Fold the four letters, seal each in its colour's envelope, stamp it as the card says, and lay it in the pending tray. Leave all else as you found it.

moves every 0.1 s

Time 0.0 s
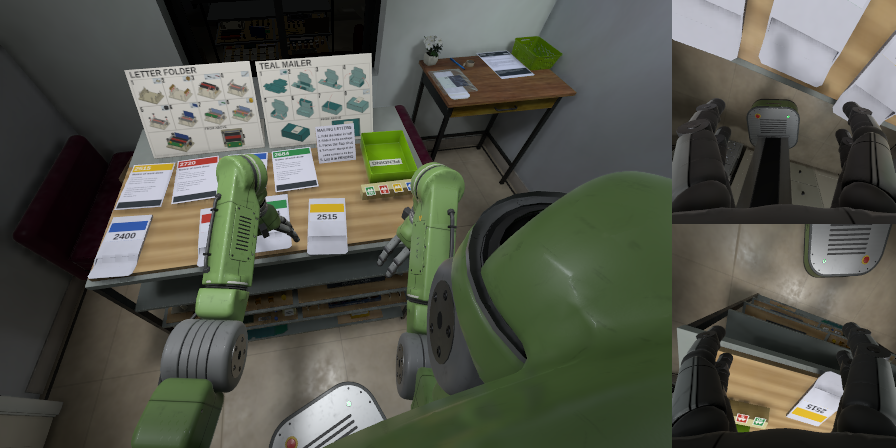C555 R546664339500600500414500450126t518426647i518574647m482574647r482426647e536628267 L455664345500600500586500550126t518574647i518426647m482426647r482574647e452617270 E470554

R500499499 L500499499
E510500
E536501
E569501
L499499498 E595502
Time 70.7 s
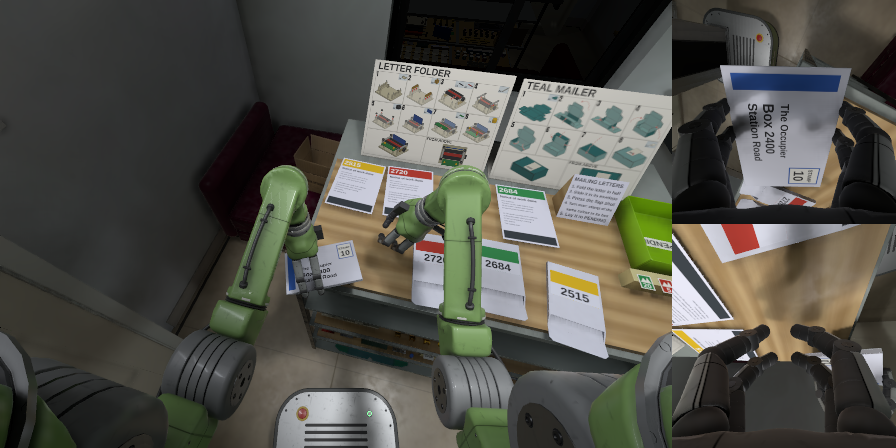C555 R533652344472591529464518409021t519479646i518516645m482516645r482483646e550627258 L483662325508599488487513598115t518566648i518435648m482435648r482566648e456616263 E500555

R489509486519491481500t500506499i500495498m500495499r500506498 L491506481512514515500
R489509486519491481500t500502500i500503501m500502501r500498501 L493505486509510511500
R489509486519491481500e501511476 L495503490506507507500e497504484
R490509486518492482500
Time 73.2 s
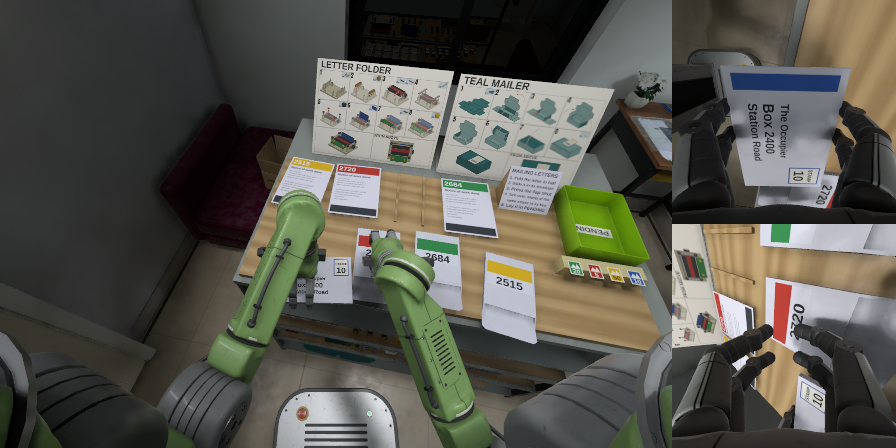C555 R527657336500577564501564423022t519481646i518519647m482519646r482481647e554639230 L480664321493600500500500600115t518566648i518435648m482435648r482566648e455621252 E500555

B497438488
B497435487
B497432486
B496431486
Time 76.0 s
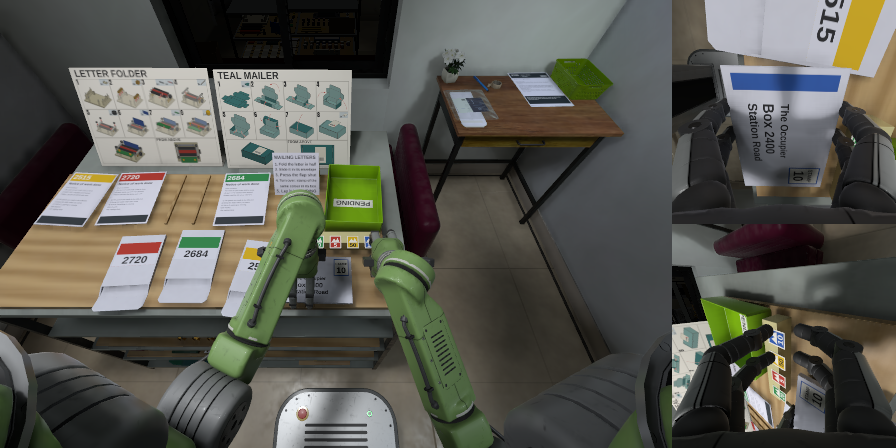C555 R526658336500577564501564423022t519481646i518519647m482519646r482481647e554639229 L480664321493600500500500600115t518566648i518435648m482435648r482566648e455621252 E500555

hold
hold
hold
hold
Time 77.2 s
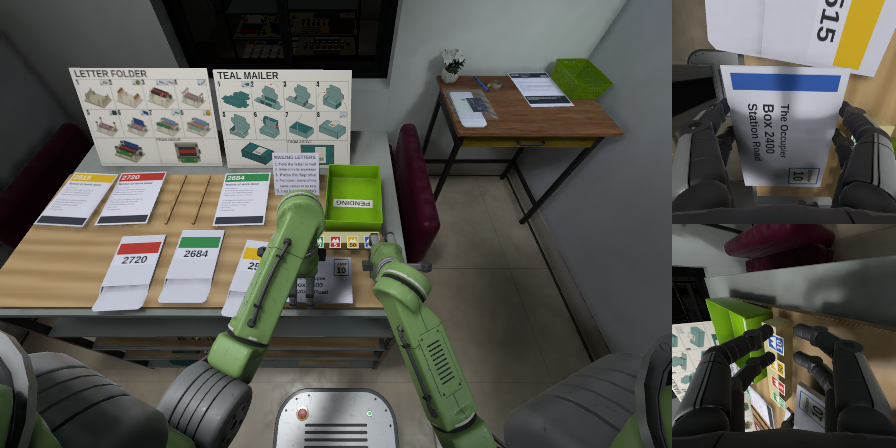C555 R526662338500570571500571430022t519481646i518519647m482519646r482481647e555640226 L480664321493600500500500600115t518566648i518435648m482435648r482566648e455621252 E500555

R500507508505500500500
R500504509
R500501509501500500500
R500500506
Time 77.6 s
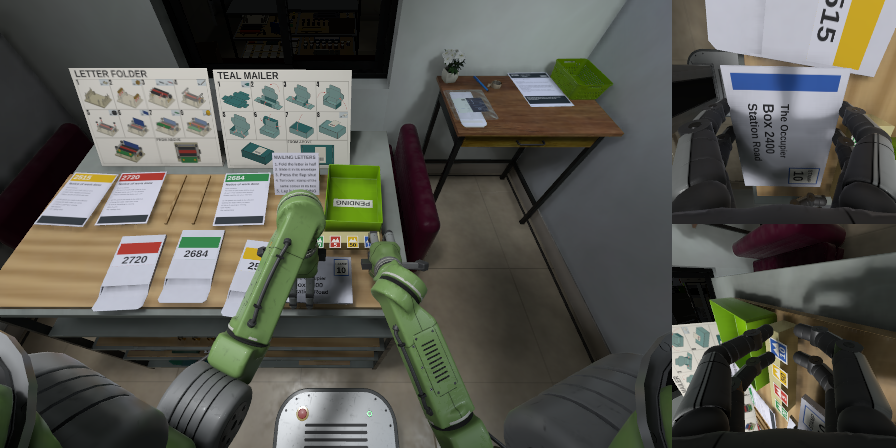C555 R526664342500567574500574433022t519481646i518519647m482519646r482481647e555641227 L480664321493600500500500600115t518566648i518435648m482435648r482566648e455621252 E500555

hold
hold
hold
Rt500504500i500495500m500495500r500505500
hold
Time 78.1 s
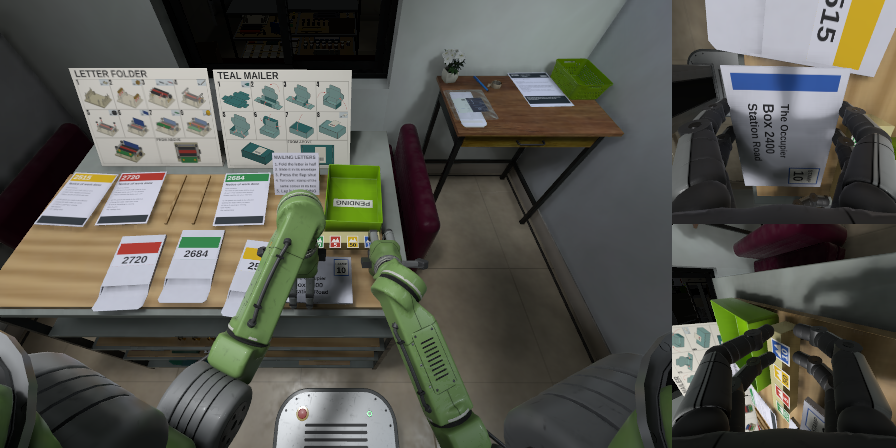C555 R527664343500567574500574433018t519483646i518517647m482517647r482483647e555641227 L480664321493600500500500600115t518566648i518435648m482435648r482566648e455621252 E500555

Rt500504500i500495500m500495500r500505500
Rt500504500i500495500m500495500r500506500
Rt500504500i500495500m500495500r500505500
Rt500504500i500495500m500495500r500506500
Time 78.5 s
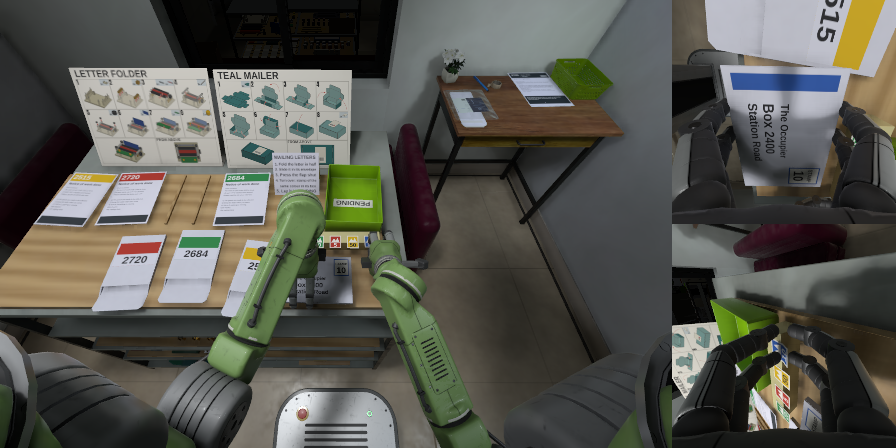C555 R527664343500567574500574433007t519488646i518511647m482511647r482489647e555641227 L480664321493600500500500600115t518566648i518435648m482435648r482566648e455621252 E500555

Rt500504501i500494500m500495500r500506500
Rt500504501i500494500m500495500r500506500
Rt500505500i500495500m500495500
Rt500502499i500497499m500497499r500503499
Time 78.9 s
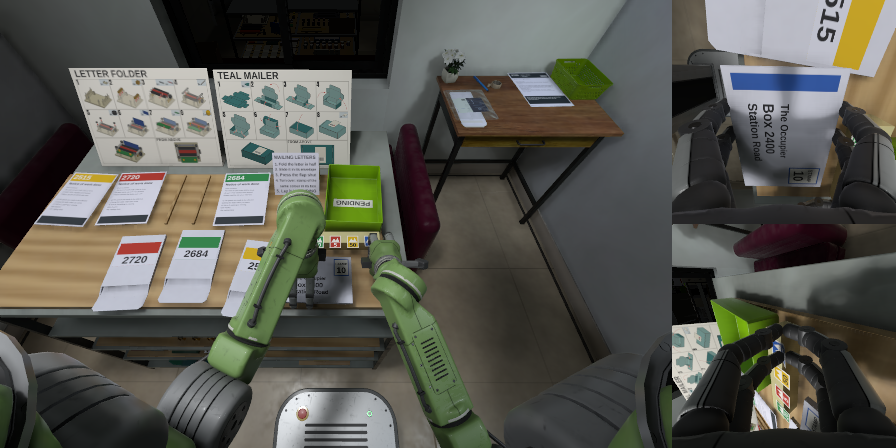C555 R527664343500567574500574433000t519492647i518506647m482507647r482493648e555641227 L480664321493600500500500600115t518566648i518435648m482435648r482566648e455621252 E500555

Rt500506496i500491495m500490495r500511494
Rt500506496i500490494m500489494r500512494
Rt500502499i500496498m500496498r500506497
Rm500496498
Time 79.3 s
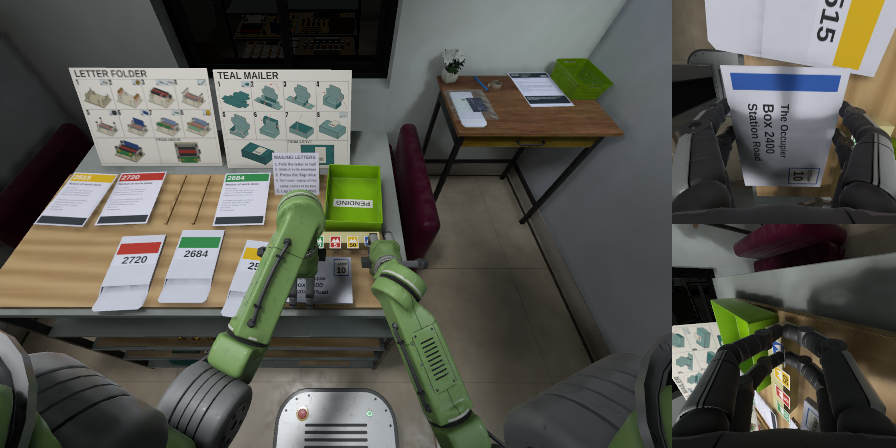C555 R527664343500567574500574433000t519493646i518505646m482506646r482494647e555641227 L480664321493600500500500600115t518566648i518435648m482435648r482566648e455621252 E500555

hold
R499498499499500500500
R499497500497500500500t500503499
R499495501494500500500
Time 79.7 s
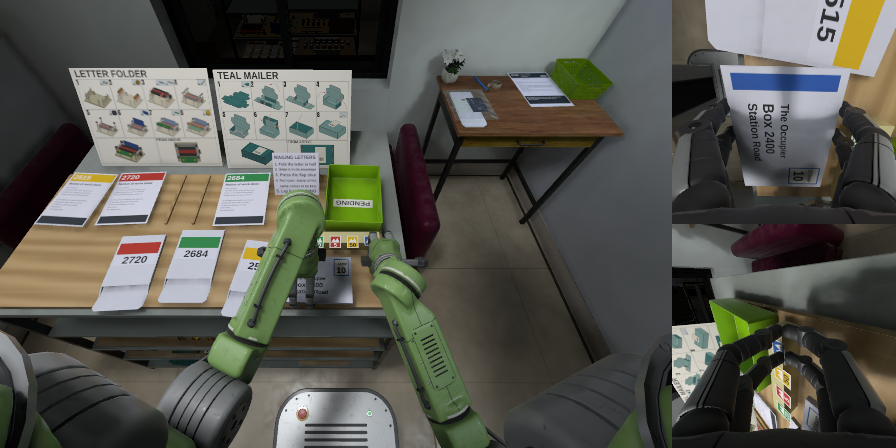C555 R526664343500569572500572431000t519492646i518505646m482507646r482494647e554641228 L480664321493600500500500600115t518566648i518435648m482435648r482566648e455621252 E500555

R500493503490500500500
R500491505487500500500 L502502499
R499490506485500500500 L506505498500500501500
R499490508485500500500 L508509497
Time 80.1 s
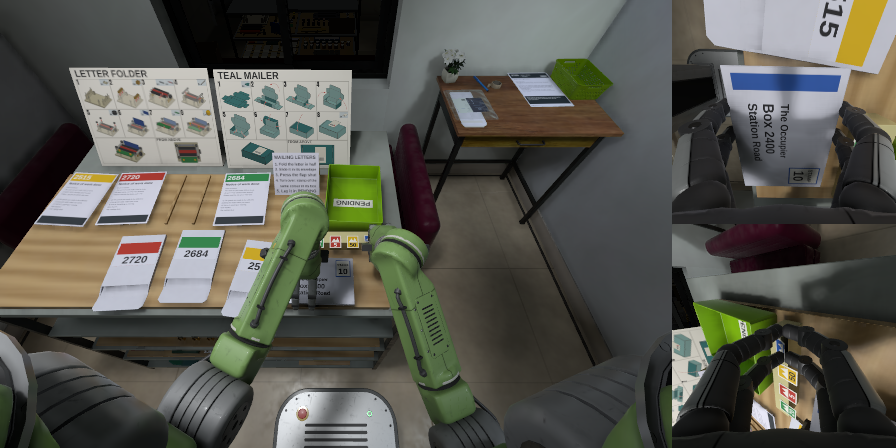C555 R526660345500581558500558419000t519492646i518505646m482507646r482494647e550640239 L482665320492600500500500600115t518566648i518435648m482435648r482566648e455621252 E500555

R500489508486500500500 L508513498
R500487506489500500500t500502499i500497498m500496498r500505498 L506514498499501500500
R499484502494500500500 L504513498
R494487494497500501500 L502509498
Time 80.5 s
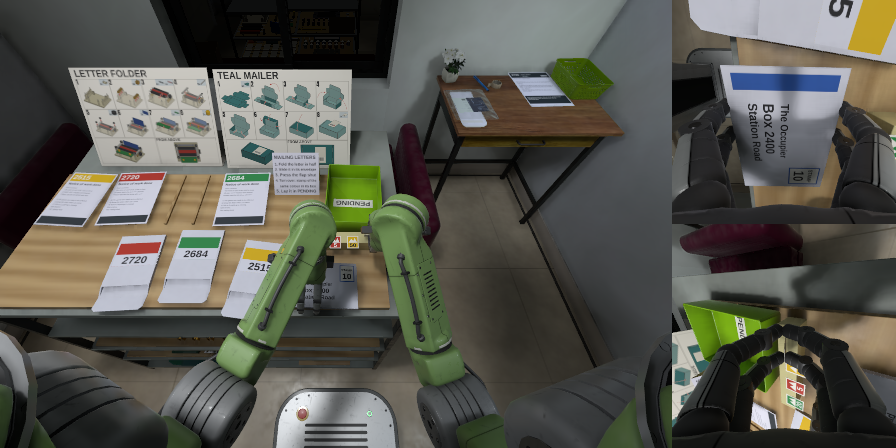C555 R526655347500588547500547412000t519492646i518506646m482507646r482494647e546636251 L484671320491600499501501600115t518566648i518435648m482435648r482566648e456623252 E500555

R485493482499500502500 L501505498
R479498473500500502500
R476500469500500503500
R478503471500500503500
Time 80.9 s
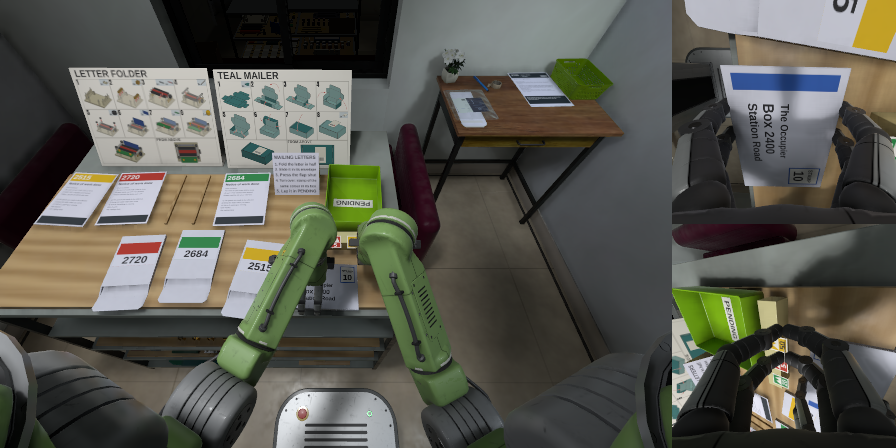C555 R517655336497588547498547412000t519493646i518506646m482507646r482494647e547635246 L484672320492600499501501600115t518566648i518435648m482435648r482566648e455624253 E500555

R482508476500500502500
R487512481
R491512486
R495509491
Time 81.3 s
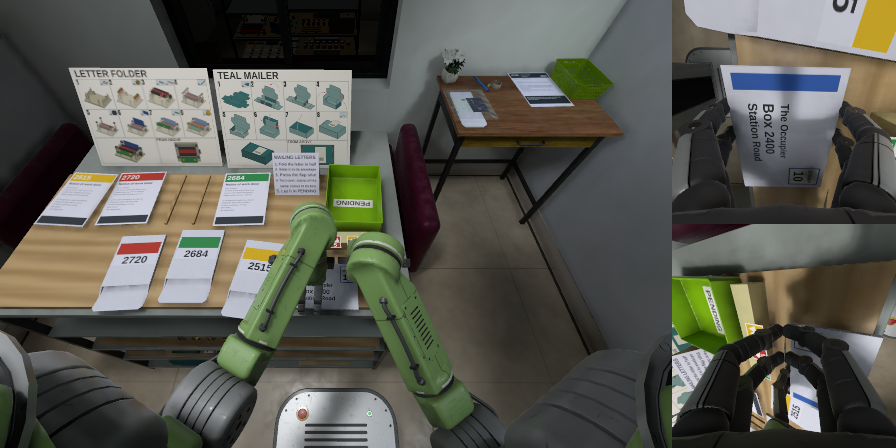C555 R512659329496588547497547412000t519493646i518506646m482507646r482494647e550636240 L484672320492600499501501600115t518566648i518435648m482435648r482566648e455624252 E500555

R498504496
R499501498
hold
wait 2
R500504498500501501500
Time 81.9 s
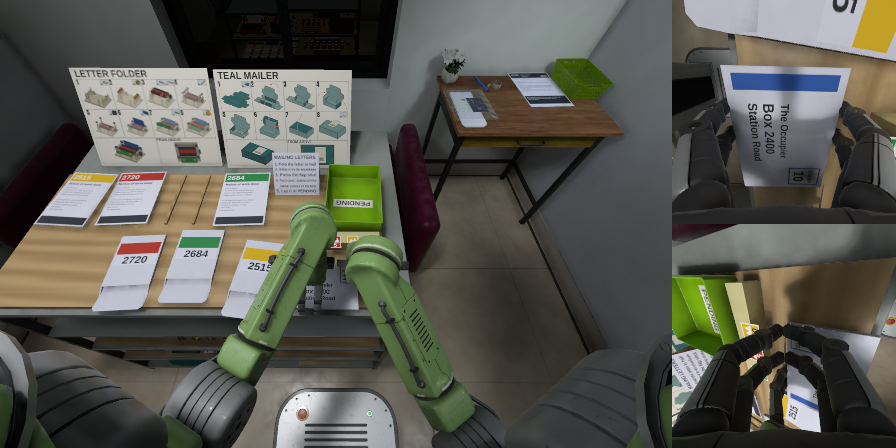C555 R512660329496588547497547412000t519493646i518506646m482507646r482494647e550636239 L484672320492600499501501600115t518566648i518435648m482435648r482566648e455624252 E500555

R500509497
R500512497
R499511498499500500500
R499509499496500500500
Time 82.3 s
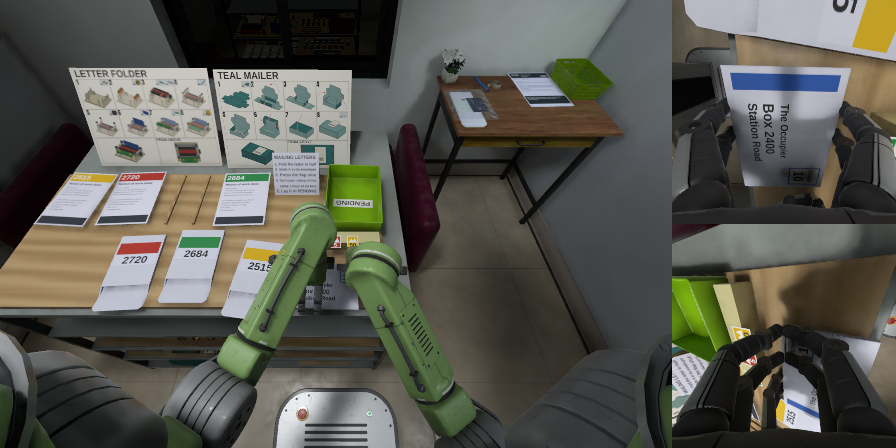C555 R512664328496588546496546411000t519493646i518506646m482507646r482494647e551637237 L484672320492600499501501600115t518566648i518435648m482435648r482566648e455624253 E500555

R499506499493500500500
R500505499488499500500
R500504499484499500500
R500503499481499500500
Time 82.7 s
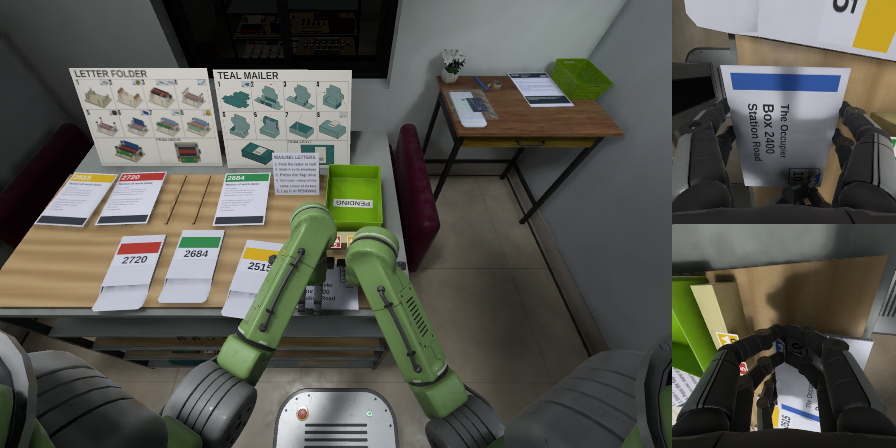C555 R512667328495595532497532405000t519493646i518506646m482507646r482494647e548635244 L484672320492600499501501600115t518566648i518435648m482435648r482566648e455624253 E500555

R499502500480499501500
R499502500480499500500
R500502499480499499500i500496499
R500503499480499498500
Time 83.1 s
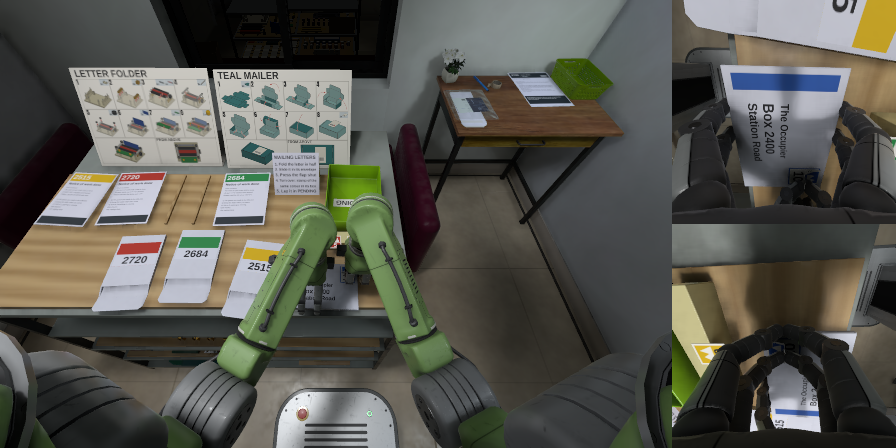C555 R511669327495600504498503400000t519493646i518506646m482507646r482494647e543628256 L484672320492600499501501600115t518566648i518435648m482435648r482566648e455624252 E500555

R500503500481499499500
R500504500485499499500
R499504500488499499500
R499508499492500499500r500504498e496487512 Le500501501
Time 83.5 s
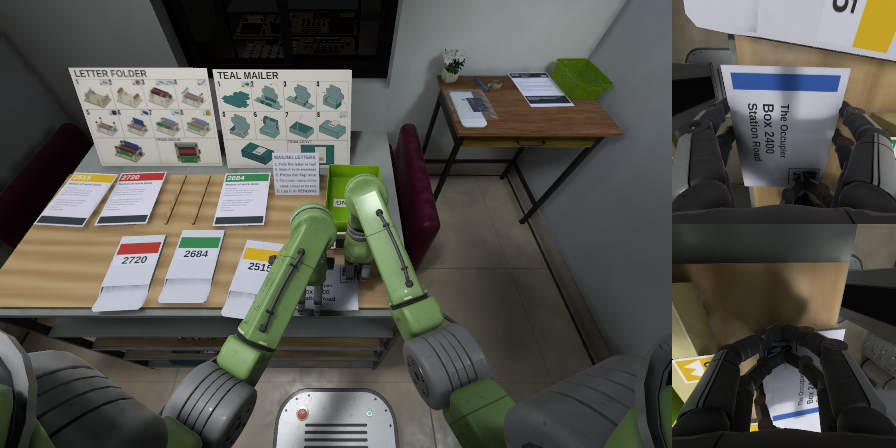C555 R511670327497598481500481402000t519492646i518505646m482507646r482494646e539620267 L484672320492600499501501600115t518566648i518435648m482435648r482566648e455624252 E500555

R500511498496500499500m500496498e498494505
hold
R500508496
hold
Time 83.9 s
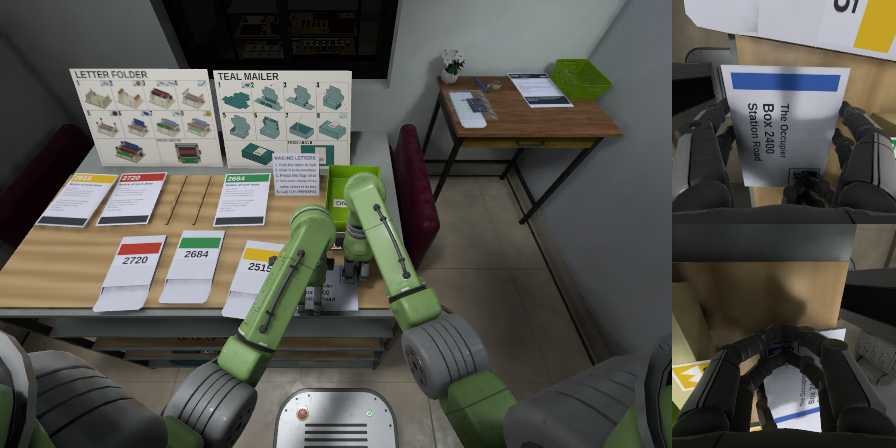C555 R511671328497597478500478402000t519492646i518505646m482509646r482496644e539618269 L484673320492600500501500600115t518566648i518435648m482435648r482566648e455625252 E500555

hold
Ri500508499m500508499r500492504
hold
Ri500509500m500508499r500490505
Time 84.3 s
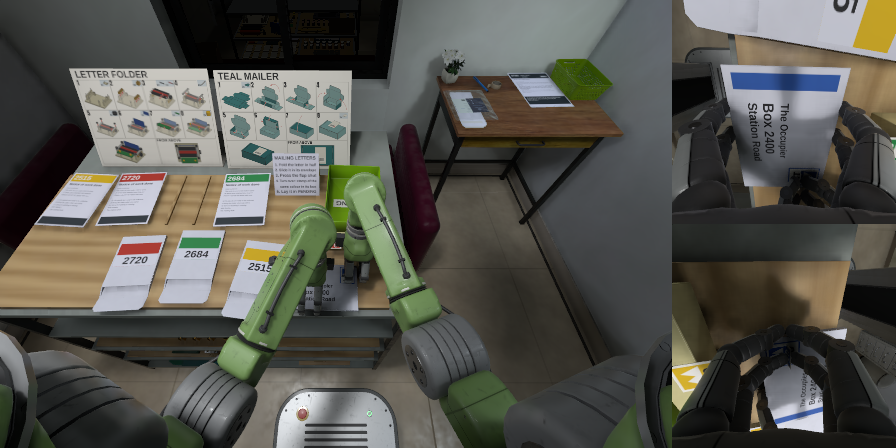C555 R511672327497597478499478402000t519494646i518510645m482513646r482497643e539618269 L484673320492600500501501600115t518566648i518435648m482435648r482566648e455625252 E500555

Ri500511501m500507498r500490505
R500506495i500512501m500507498r500489505
Ri500512501m500508498r500488505
Rt500501500i500512501m500510500r500486506
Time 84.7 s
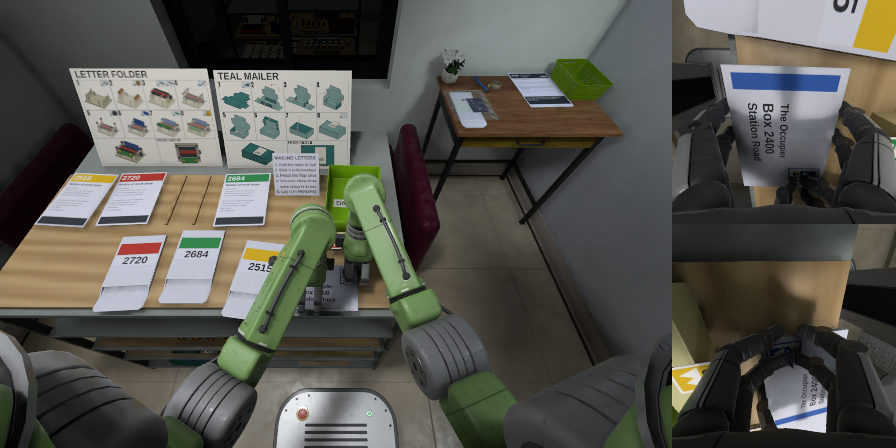C555 R511672327497597478499478402014t519494645i518524647m482519644r482498642e539618269 L484673319492600500501501600115t518566648i518435648m482435648r482565648e455625252 E500555

hold
Li500521503m500521503r500481503
Ri500509500m500517503r500495504
Rm500517502
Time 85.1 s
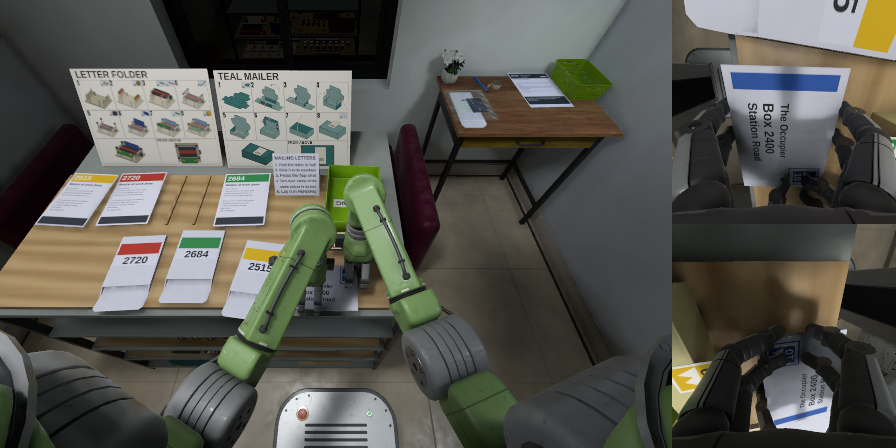C555 R511672327497597478499478402020t519495645i518532647m482528645r482497643e539618269 L484673320492600500501501600115t518566648i518435648m482435648r482566648e455625252 E500555

Rm500512501
R500504497m500504499
R500496498r500493505
R501488499m500499500r500491505 L500499500
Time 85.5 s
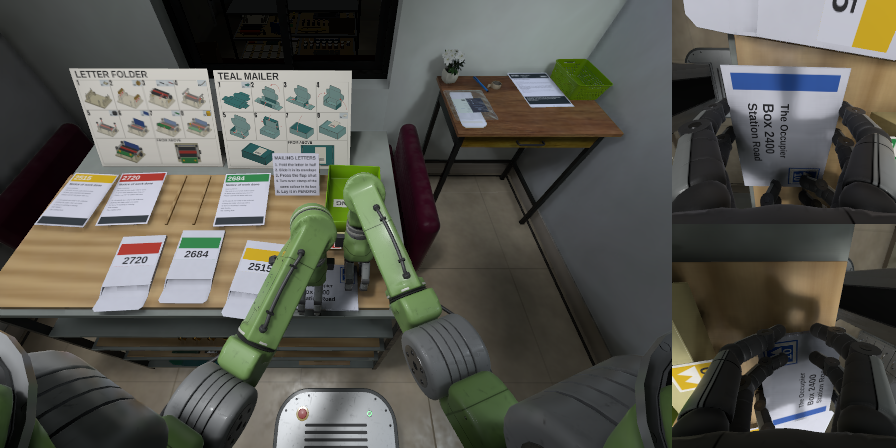C555 R511671327497597477500477403026t519495646i518538647m482538646r482495645e539618269 L484673320492600500501501600114t518566648i518435648m482435648r482566648e455625252 E500555

R501489498501500499500r500490505
R500494494502500500500r500495503
R500499492502500500500r500500501
R500502493502500500500r500503499
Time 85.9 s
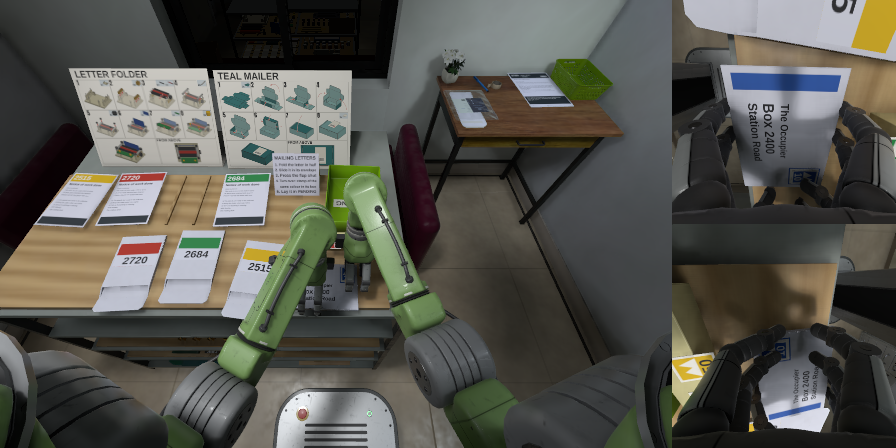C555 R511669325497598480499479402026t519495646i518538647m482538646r482489649e540617266 L484673320492600499501501600115t518566647i518435648m482435648r482566648e456625252 E500555

R500506495r500503498
R499510496501500500500e501502496 Le500501500
R499511497r500501499
R500511496
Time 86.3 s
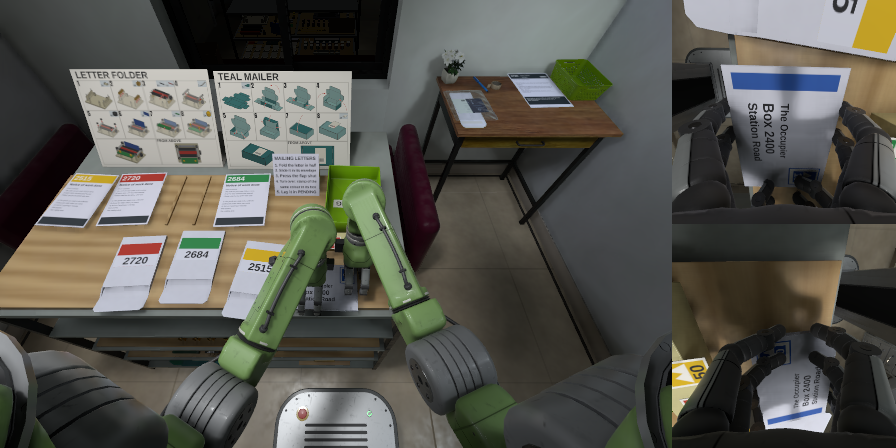C555 R511672325497598481499481402026t519495646i518538647m482538646r482496644e540618265 L484673320492600499501501600115t518566647i518435648m482435648r482566648e455626252 E500555

R500510496r500496503
R500507496r500492505
R501499497r500490505
R503491498501500499500r500486506
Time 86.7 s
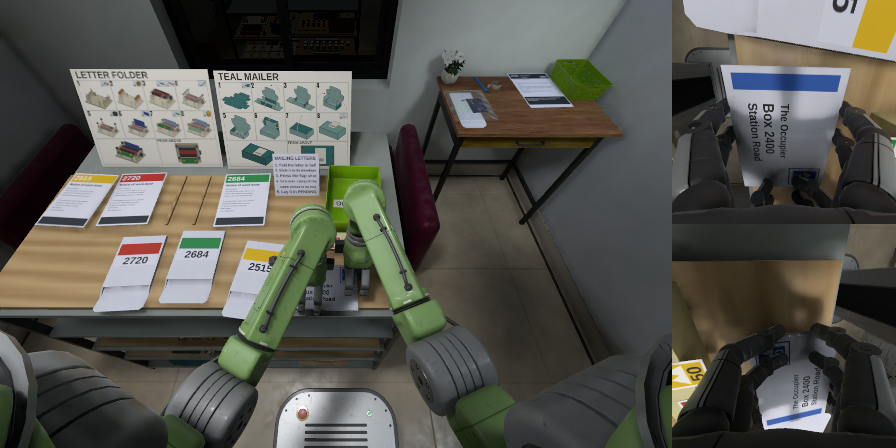C555 R511672324497598481499481402026t519495646i518538647m482538646r482498644e540618264 L484673320492600500501501600114t518566647i518435648m482435648r482566648e455626252 E500555

R508485499503500500500r500483506
R515481499504500501500r500485505
R527480497506501504500r500500501
R535481495508501505500m500500501r500508498
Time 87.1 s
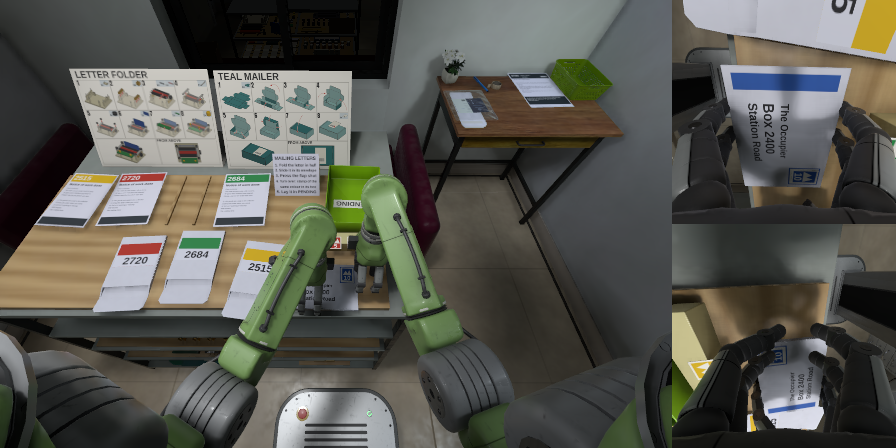C555 R519664324493599489499488401026t519495646i518538647m482538646r482483650e543617259 L484673320492600499501501600115t518566647i518435648m482435648r482566648e456626252 E500555

R532484495507500504500r500510497e512506481
R523489497505500503500e507506489
R512495499r500503499e503503496
Rr500502499e501500499
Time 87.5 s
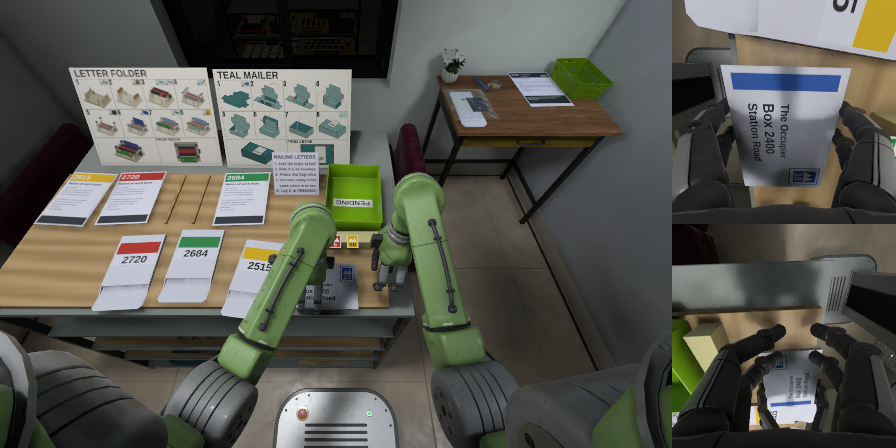C555 R527659323489599495499495400026t519495646i518538647m482538647r482491647e547617253 L484672320492600499501501600115t518566647i518435648m482435648r482566648e455625253 E500555

hold
hold
R504498501501500499500t500487501i500483500m500482500r500488500 L500493499501497500500
R510497503502500499500t500479501i500488500m500488500r500482500 L500487499501494500500
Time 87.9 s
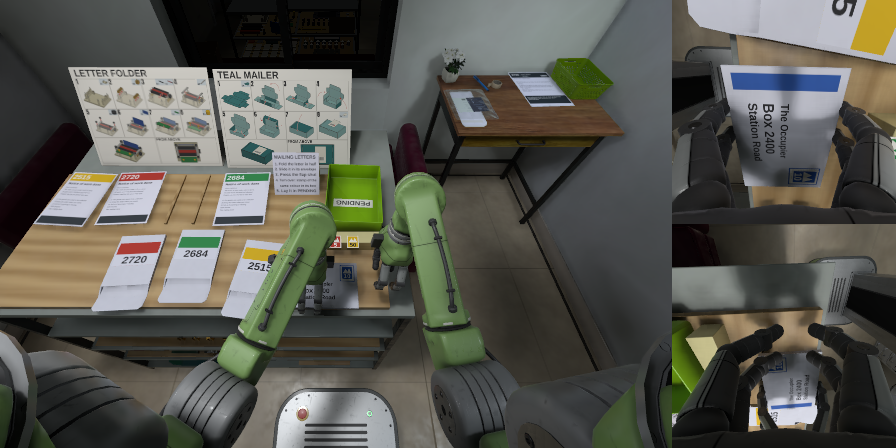C555 R529659324490599495499495400026t519488646i518531647m482531647r482487647e547617253 L484670320492600500498500600115t518566647i518435648m482435648r482566648e456625252 E500555

R517495507503500498500t500476501i500497500m500496500r500478500 L500478499500490500500
R523494511504500497500t500479500i500510499m500510499r500479500 L501472501500487500500
R530492515505500495500t500481500i500516500m500516500r500480500 L505471510500483499500
R534491517506500495500t500482500i500518500m500518500r500481500 L511476522501479499500
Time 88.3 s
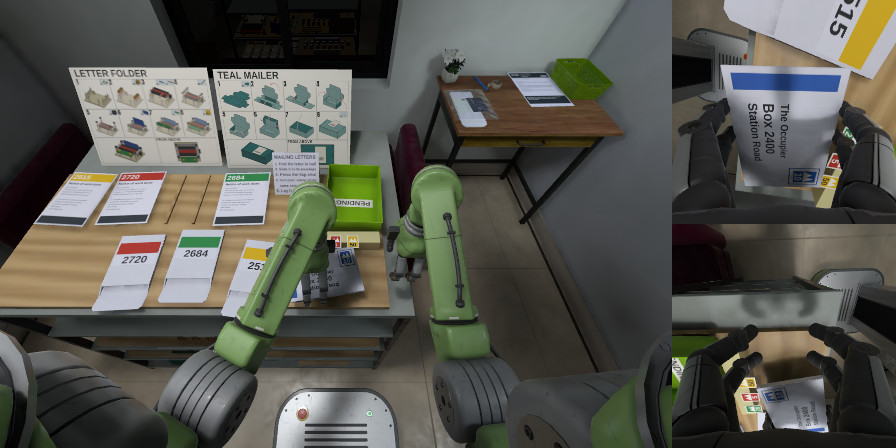C555 R537657329493600500499500400056t519464647i518536647m482536647r482465647e548618255 L485661322492600499481500598115t518566647i518435648m482435648r482566648e457617255 E500555

R532491516506500495500t500482500i500518500m500518500r500481500 L517481535501476499500
R527493513505500496500t500482500i500518500m500518500r500481500 L521485543501474499500e520482544
R520495509504500496500t500481499i500519499m500519499r500482499 L522489545501472499500
R514496506t500482499i500519499m500519499r500482499 L522494543501471499500
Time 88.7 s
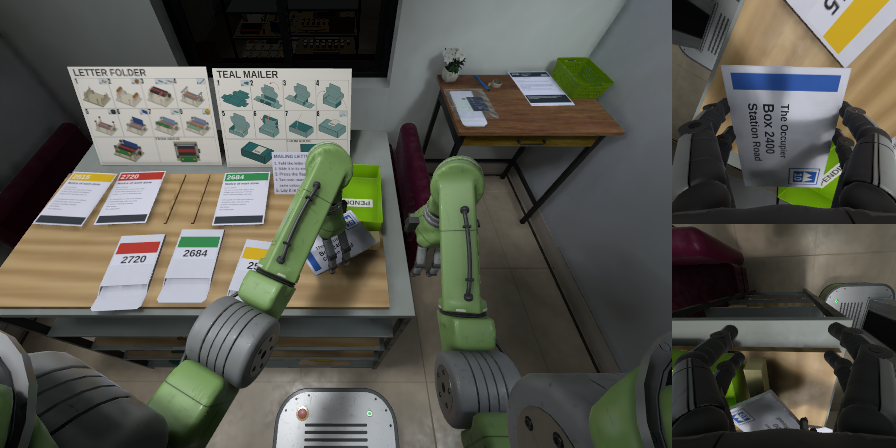C555 R549653335500600508499508400108t519437647i518561647m482561647r482439647e549619258 L493654340494600496442500582115t518566647i518435648m482435648r482566648e464609272 E500555

R506497502t500488500i500516499m500516499r500484499 L521497541502471499500
R502498499501500499500t500494501r500490500 L520499540502472499500
Rt500495500 L519500540502472499500
R499500499t500497499 L519500540502472498500
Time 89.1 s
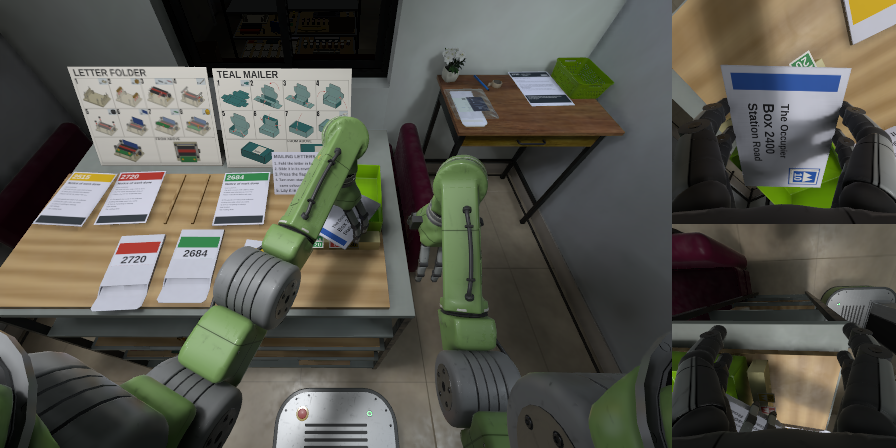C555 R551653335501600509500509400126t519426647i518574646m482574646r482426646e549620258 L502654357497600495415500552115t518566647i518435648m482435648r482566648e472601288 E500555

Rt500499499 L520501540502472498500
L520501539502473499500
L517500535502476499500
L514499529503480499500
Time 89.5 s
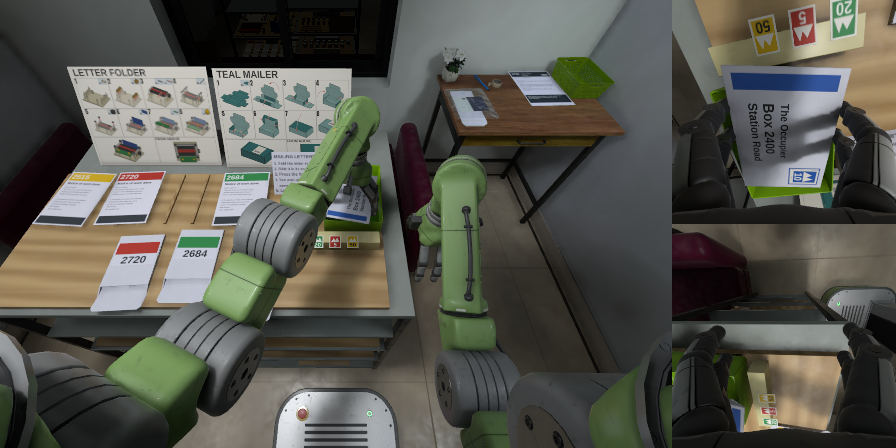C555 R551653335501600509500509400126t519427646i518574646m482574646r482426647e549620258 L510654372499600495402500518115t518566647i518435648m482435648r482566648e478592303 E500555

L510499520503485499500
L506500513502490499500
L502500506
hold
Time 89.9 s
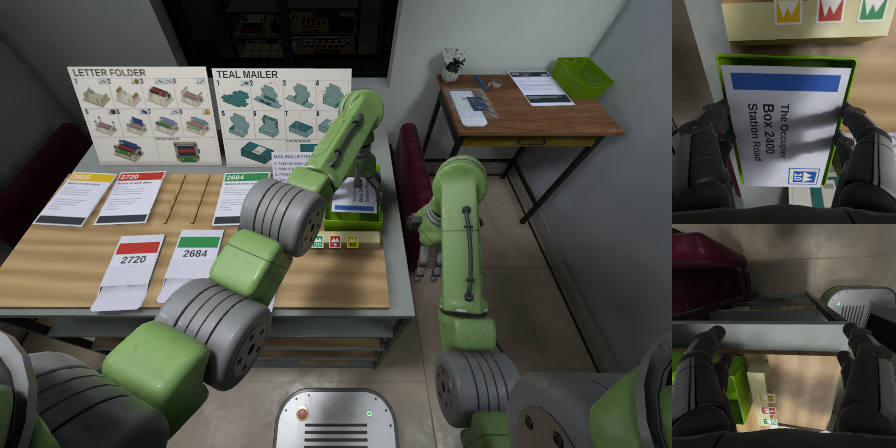C555 R551653335500600509500509400126t519427646i518574646m482574646r482426647e549620258 L512654377500600496400501505115t518566647i518435648m482435648r482566648e480587309 E500555

R499499499
hold
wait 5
L498499498
hold
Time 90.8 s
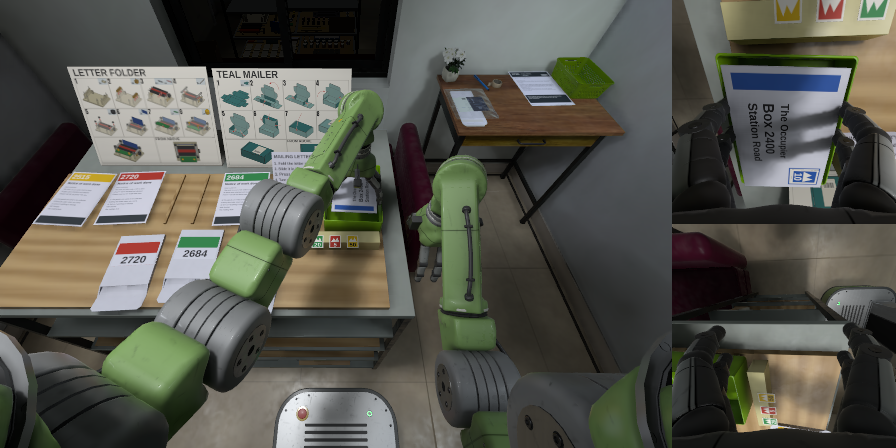C555 R551653335500600509500509400126t519427646i518574646m482574646r482426647e549620258 L512654378501600497400501506115t518566647i518435648m482435648r482566648e480588309 E500555

hold
hold
L499505499
L499510499
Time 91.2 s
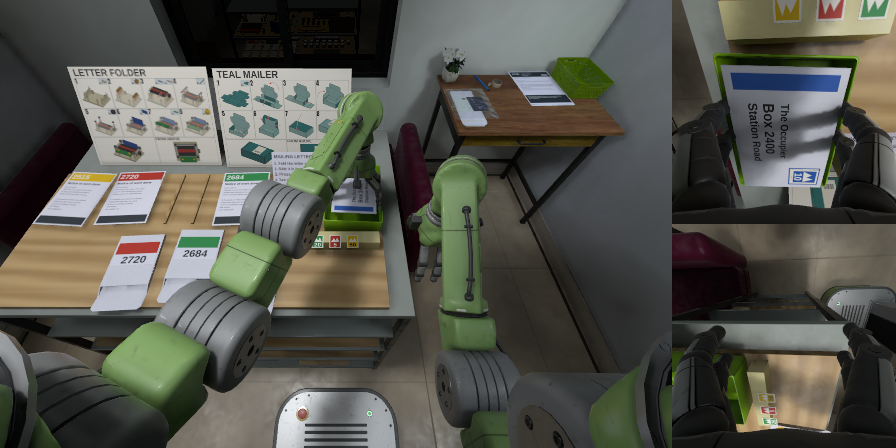C555 R551653335500600509500509400126t519427646i518574646m482574646r482426647e549620258 L512656378500600497400501506115t518566647i518435648m482435648r482566648e480588309 E500555

L498515499
L499518499
L499521498
L499520498
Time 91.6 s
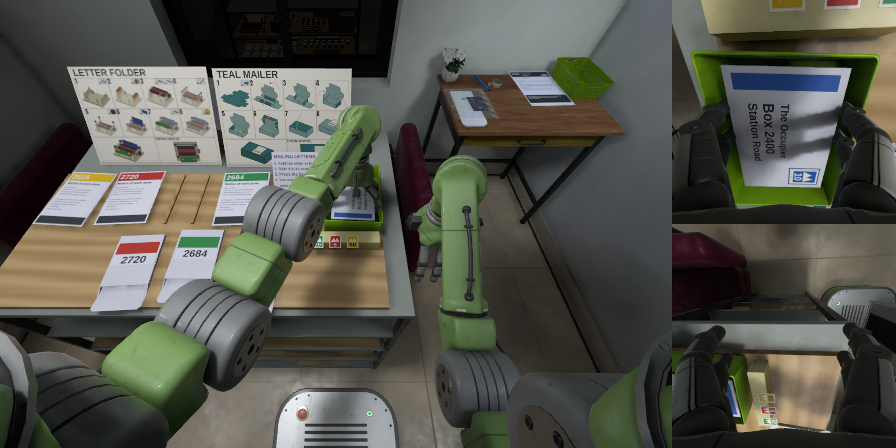C555 R551653335500600509500509400126t519427646i518574646m482574646r482426647e549620258 L512664377500600496400501506115t518566647i518435648m482435648r482566648e480591309 E500555

L499516498
L499511499
L499506499
hold
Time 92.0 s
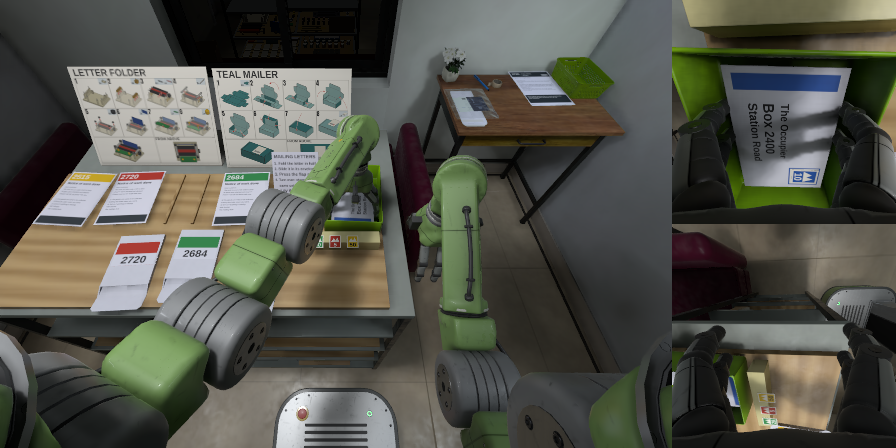C555 R551653335500600509500509400126t519427646i518574646m482574646r482426647e549620258 L512668378500600497400501506115t518566647i518435648m482435648r482566648e480594309 E500555

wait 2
Lt500494501i500510502m500510502r500490502
Lt499500500i500500501m500500501r500500501
Lt500501500i500499500m500499500r500501500
Lt500501500i500499500m500499500r500501500
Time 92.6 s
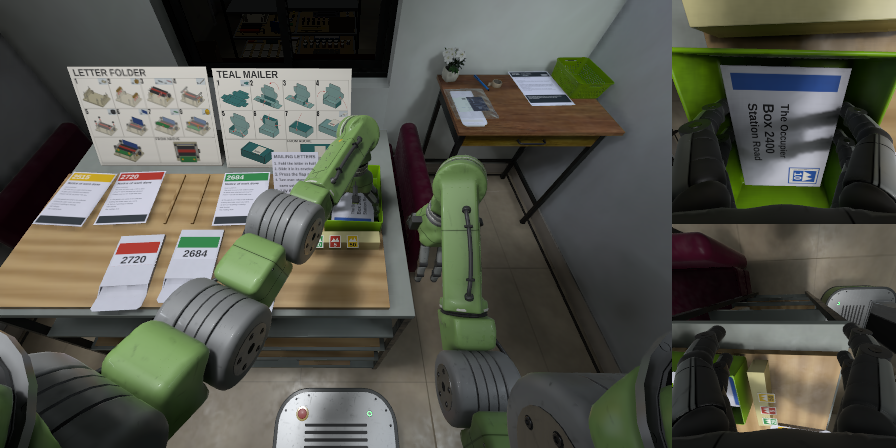C555 R551653335500600509500509400126t519427646i518574646m482574646r482426647e549620258 L512668378500600497400501506118t518568647i518433648m482433648r482568648e480594309 E500555

Lt500502500i500499500m500499500r500501500
Lm500498500r500501500
Li500499500
Lt500502500
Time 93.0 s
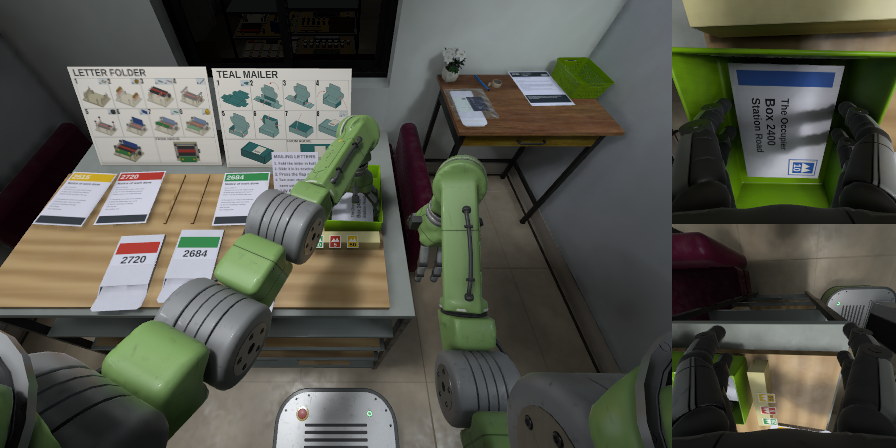C555 R551653335500600509500509400126t519427646i518574646m482574646r482426647e549620258 L512668378501600497400501506122t518570647i518432648m482432648r482569647e480594309 E500555

Lm500501500
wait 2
L499498499t500498499i500499498m500498498r500499499
L499497499t500495499i500501498m500501498r500497499
Lr500497499
